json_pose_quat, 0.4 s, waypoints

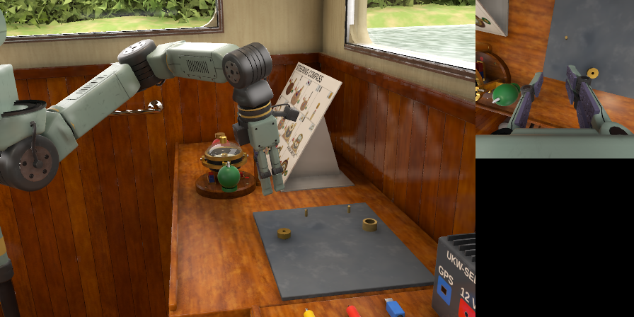R 706 -85 923, 18 15 -97, 7 -99 -14, 42. Base. Camera 437 -937 1266, 22 92 -32, 97 -25 -4
{"arm": {"position": [0.706, -0.085, 0.923], "rotation": [0.073, -0.992, -0.028, -0.095], "gripper": 0.042}, "base": [0.000, 0.000, 0.000]}

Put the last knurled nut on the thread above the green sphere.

{"arm": {"position": [0.708, -0.165, 0.889], "rotation": [0.009, -0.945, -0.327, -0.006]}}
